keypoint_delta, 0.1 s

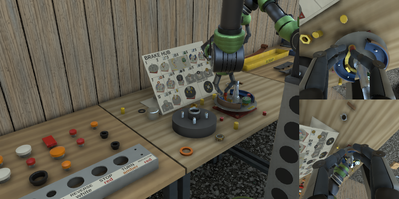R 440 334 1352, 0 100 0, 96 0 -26, 18, tips 0 -18 145, 12 17 147, -12 17 146. L 343 538 1212, 2 100 1, 99 -2 11, 10, tips 0 12 142, 12 -16 146, -12 -16 146. Base. Camera 618, -2 43 90, 100 5 0

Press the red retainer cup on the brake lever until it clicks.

R499500502495501501504501499t500500500i500500500m500500500 L498518499503500499487499497t500509506i500500500m500501500
